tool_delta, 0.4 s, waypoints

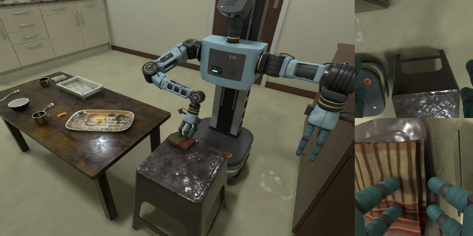R 57 710 849, -24 93 -27, 62 36 70, 30, tips 19 -23 131, 19 24 131, -19 23 131, -19 -23 131. L 428 428 483, 0 100 0, -61 0 -79, 112, tips 19 66 131, 19 -66 131, -19 -66 131, -19 66 131. Camera 705, 1 57 82, 100 -1 0

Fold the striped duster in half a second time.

R500500500500500500491t500504500i500495500m500496500r500505500 L500500500
